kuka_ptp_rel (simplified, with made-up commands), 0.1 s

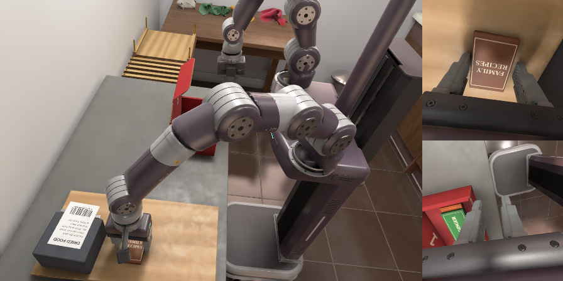R joints -4 19 -7 146 0 30 -86, 283 -172 1020, -13 -1 -99, -99 1 13, 28. L joints 26 58 7 71 0 44 -117, 515 408 904, -1 0 -100, 100 -3 -1, 66. Torso joints 757. Base. Camera 378 731 1636, -4 -71 -71, -99 -5 11

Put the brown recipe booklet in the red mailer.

L: PTP_REL {A1 0.06, A2 -0.15, A3 0.08, A4 0.18, A5 -0.03, A6 -0.12, A7 -0.04}
L: GRIP(62.5)
